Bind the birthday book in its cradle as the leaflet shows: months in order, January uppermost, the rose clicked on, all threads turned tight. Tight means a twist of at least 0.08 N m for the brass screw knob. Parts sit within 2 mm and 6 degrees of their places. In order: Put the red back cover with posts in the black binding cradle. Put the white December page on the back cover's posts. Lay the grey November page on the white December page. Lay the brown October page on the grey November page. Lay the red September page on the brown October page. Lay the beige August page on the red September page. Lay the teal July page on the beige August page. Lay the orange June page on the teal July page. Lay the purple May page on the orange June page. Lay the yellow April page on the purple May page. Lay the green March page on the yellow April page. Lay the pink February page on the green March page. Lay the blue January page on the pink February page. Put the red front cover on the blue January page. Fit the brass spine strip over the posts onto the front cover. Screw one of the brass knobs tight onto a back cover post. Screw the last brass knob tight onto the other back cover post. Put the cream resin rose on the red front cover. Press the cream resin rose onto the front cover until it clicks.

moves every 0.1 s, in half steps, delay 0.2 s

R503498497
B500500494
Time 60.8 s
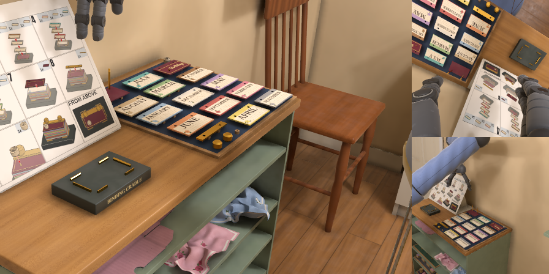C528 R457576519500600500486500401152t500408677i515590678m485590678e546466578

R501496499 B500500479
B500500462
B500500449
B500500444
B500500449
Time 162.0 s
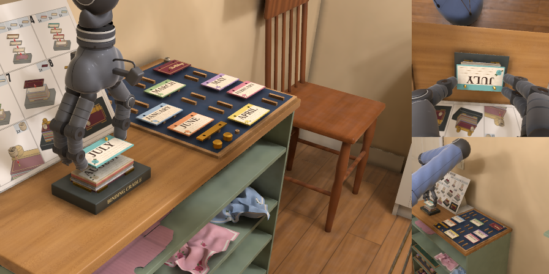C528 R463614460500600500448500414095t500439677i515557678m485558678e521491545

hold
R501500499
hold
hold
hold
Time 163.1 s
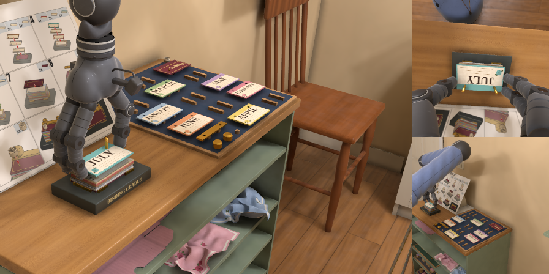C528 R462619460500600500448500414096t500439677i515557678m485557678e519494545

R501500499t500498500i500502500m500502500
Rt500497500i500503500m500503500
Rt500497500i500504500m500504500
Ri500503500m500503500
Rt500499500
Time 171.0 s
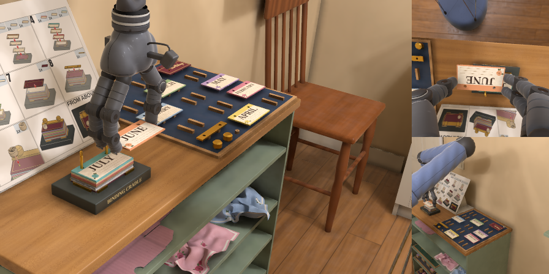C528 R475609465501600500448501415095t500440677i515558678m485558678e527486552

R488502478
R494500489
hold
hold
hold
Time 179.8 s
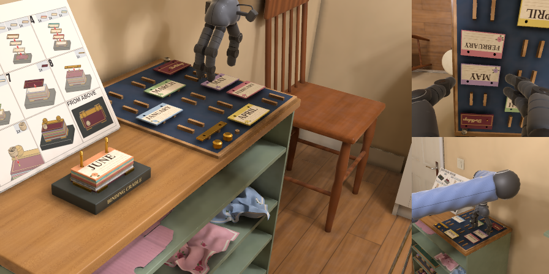C528 R518620581500600500447500415105t500435677i515563678m485563678e611501626

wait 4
R501504499
R500510500500502500500
R499520499
R500528497
R503526497e492512500
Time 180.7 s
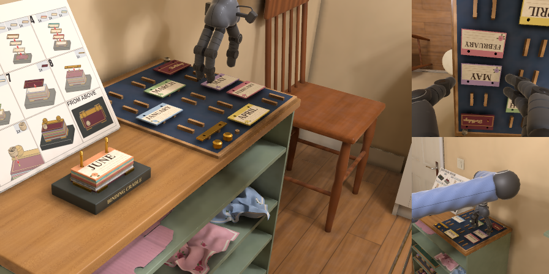C528 R518621582500600500447500415105t500435677i515563678m485563678e611502626

R501518499
R500510497
R503508497
R503504497
hold
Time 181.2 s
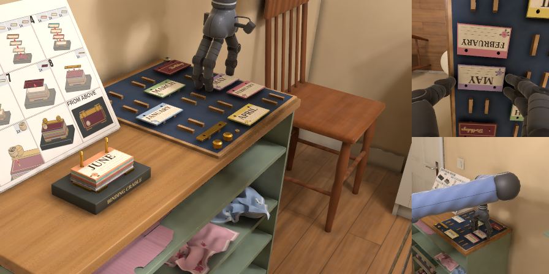C528 R518627582500600500447500415105t500435677i515563678m485563678e609504626

hold
Rt500506500i500495500m500496500
Rm500495500
Ri500494500m500495500
Rt500499500i500494500m500494500
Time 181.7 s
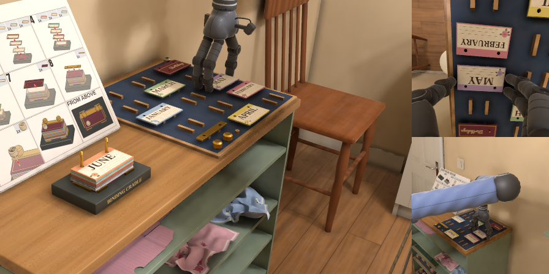C528 R518628582499600499447499416102t500437677i515561678m485562678e610505627

Rt500501500i500498500m500498500
Rt500505500i500496501m500496501
Rt500508500i500495501m500495501
Rt500509500i500494501m500494501
Rt500510500i500493500m500493500
Ri500492500m500493500
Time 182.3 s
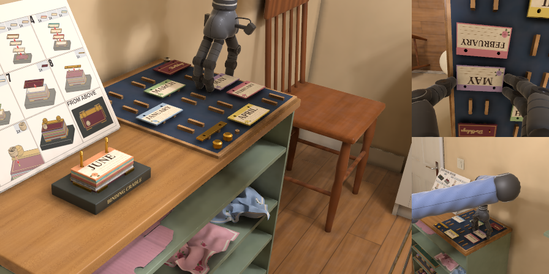C528 R518628582499600499447499415097t500439677i515558678m485559678e610505627

hold
Rm500492500
R501502499
R501500499
R501488499
R501472496
R502454480
R502442459e492470488
R502442432e481462483
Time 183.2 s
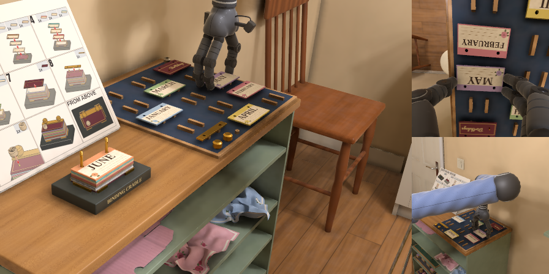C528 R518626581500600499447499415096t500440676i515558678m485558678e610504626

R498448409e463464478
R490460397e445468472
R482472392e432472465
R472482391e422478462
R466490391e416480456
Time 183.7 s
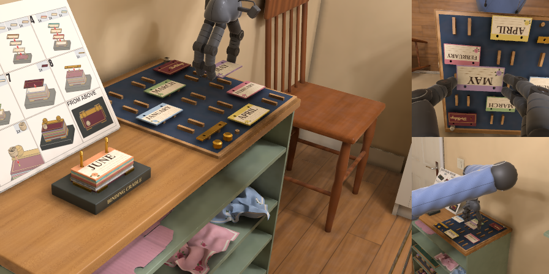C528 R517612563499600501446500416096t500440676i515557678m485558678e602494621

R463494391e413484454
R465494393e415488451
R465492393e418490448
R463494394e419492443
R463494394499498501500e422494440
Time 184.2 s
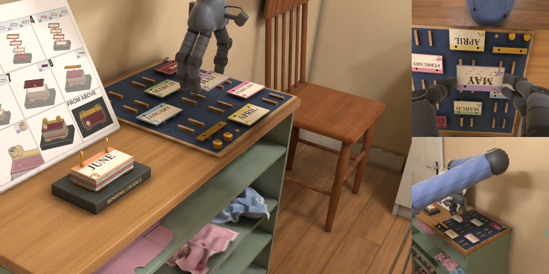C528 R508610535500600501446501416096t500440676i515557678m485558678e578487607

R463494391e423496436
R463494391e423498433
R463492391e427498432
R463494394e430500429
R461496394e432502426
